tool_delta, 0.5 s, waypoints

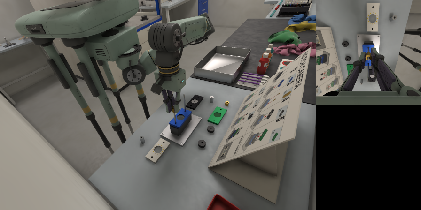R -3 381 432, 0 100 0, -80 0 60, 13. Base. Camera 532, -10 64 76, 99 16 0

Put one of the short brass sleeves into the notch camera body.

R500500559500500500496 B500500500
